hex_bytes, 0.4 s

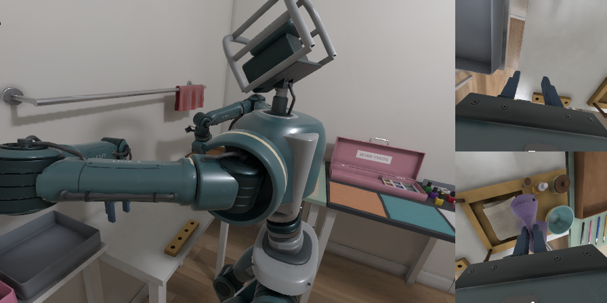R -78 430 984, 3 97 26, 37 -25 90, 10. L -284 449 566, 0 100 2, 37 -1 93, 44. Base. Camera 586, 4 36 93, 99 -10 0

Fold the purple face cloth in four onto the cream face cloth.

7F66E087E7EE815807ED080080080080080080098D800800800
